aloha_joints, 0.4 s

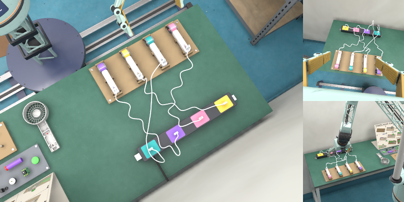R joints -56 38 131 75 -25 -23, 520 474 255, 49 0 -87, 1 -100 0, 176. Torso joints 290. Base. Camera 870 241 1024, -17 11 -98, 52 86 1
[-0.972, 0.665, 2.281, 1.311, -0.434, -0.395, 1.00, 0.290, 0.000, 0.000, 0.000]

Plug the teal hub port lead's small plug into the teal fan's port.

done
